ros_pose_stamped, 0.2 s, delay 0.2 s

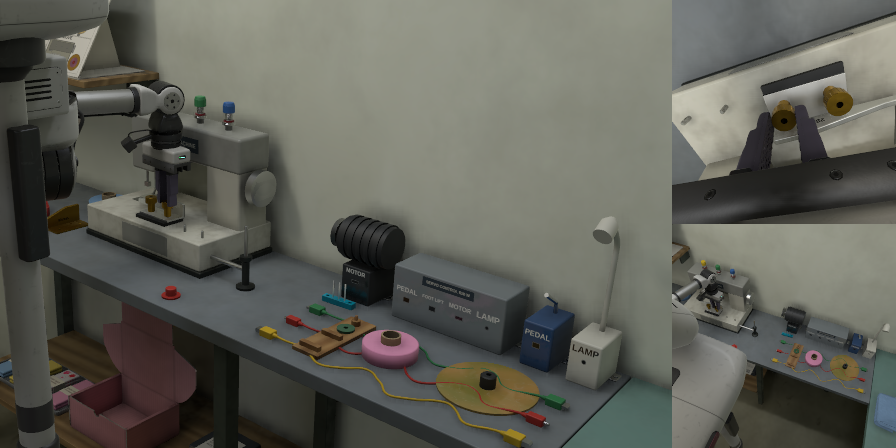R 736 272 129, 1 0 -100, 8 100 0, 24. Base. Camera -464 -1099 708, 75 57 -33, 61 -79 5
pose: {position: {x: 0.7355, y: 0.2716, z: 0.1288}, orientation: {x: 0.041, y: 0.999, z: 0.001, w: 0.004}}
gripper: {position: 0.0240}
base: {forward: 0.0000, left: 0.0000, turn_left: 0.000}

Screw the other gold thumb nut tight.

pose: {position: {x: 0.7352, y: 0.2706, z: 0.1287}, orientation: {x: -0.270, y: 0.963, z: 0.002, w: 0.003}}
gripper: {position: 0.0390}
